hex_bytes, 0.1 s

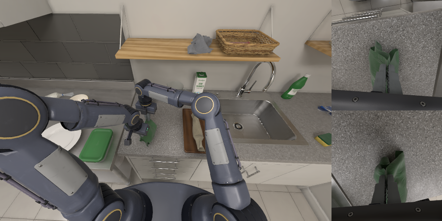R -110 584 460, -1 100 -7, 96 0 -27, 3. L -135 584 349, 6 98 20, -96 0 27, 3. Base. Head 3 48. Camera 694, 0 74 67, 100 0 0

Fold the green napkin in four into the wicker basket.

7E77C38258017F484FFFB81D86B8108087EE854FCB800800800800800
